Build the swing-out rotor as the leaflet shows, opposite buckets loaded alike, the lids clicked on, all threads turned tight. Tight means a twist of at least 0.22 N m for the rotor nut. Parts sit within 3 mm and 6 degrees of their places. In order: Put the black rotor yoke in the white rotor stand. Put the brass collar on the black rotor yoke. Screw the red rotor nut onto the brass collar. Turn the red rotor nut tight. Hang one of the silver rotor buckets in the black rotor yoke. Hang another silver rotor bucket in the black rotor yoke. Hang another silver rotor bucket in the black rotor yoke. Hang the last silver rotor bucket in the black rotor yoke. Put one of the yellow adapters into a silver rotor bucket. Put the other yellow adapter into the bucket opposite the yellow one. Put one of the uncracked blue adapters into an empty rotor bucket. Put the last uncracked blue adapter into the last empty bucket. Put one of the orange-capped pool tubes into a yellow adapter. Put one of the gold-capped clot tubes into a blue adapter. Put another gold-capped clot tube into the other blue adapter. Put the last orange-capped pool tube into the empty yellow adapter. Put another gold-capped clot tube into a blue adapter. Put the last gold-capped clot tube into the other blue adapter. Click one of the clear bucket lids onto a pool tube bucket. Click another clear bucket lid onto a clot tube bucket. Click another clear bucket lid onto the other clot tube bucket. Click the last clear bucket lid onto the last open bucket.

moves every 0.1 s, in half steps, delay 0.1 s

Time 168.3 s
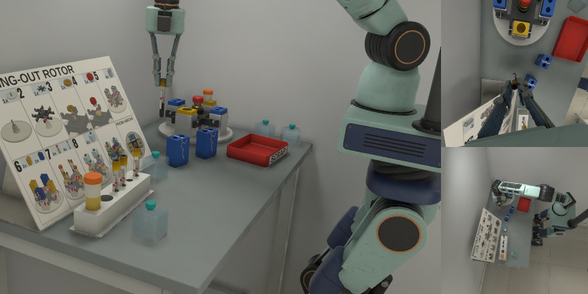C519 R468560565501600500600499499015e532463511

R505492625501502502500
R510492626
R514494625502502499500
R515496622
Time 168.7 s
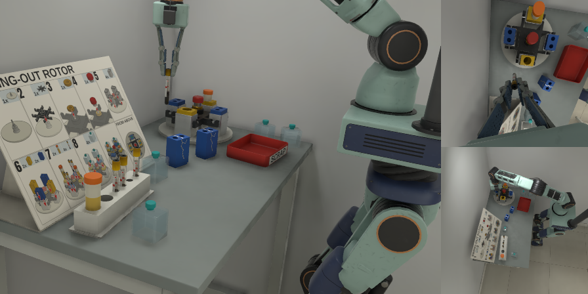C519 R469559593500600500600500499015e528470530

R519500615
R523502608501502502500e505544579
R519508578
R512514544
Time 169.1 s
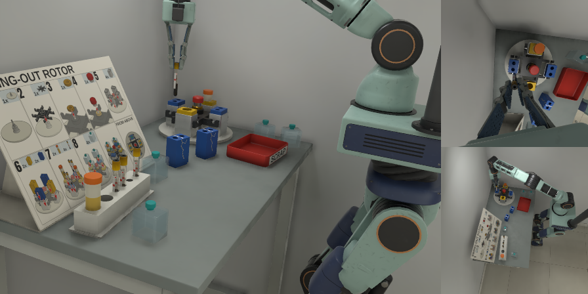C519 R474558619501600500600499497015e528480550

R505510517
hold
hold
hold
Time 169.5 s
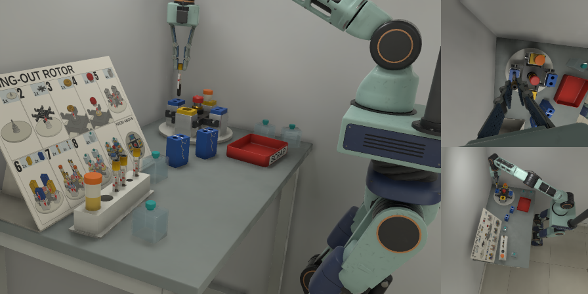C519 R475560625500600500600500497015e528483555

R501506502504500499500
R501516502507500496500
R500524500
R500532500502500499500
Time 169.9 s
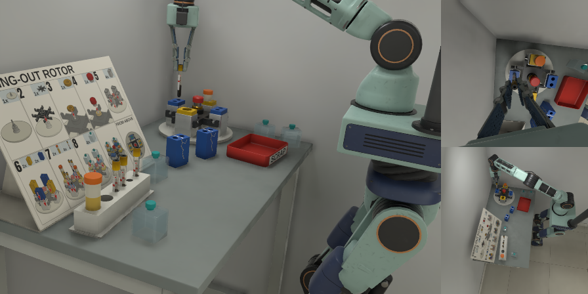C519 R475562625502600503600499497015e527483553

R500546500
R500572500
R500594500
R499580504
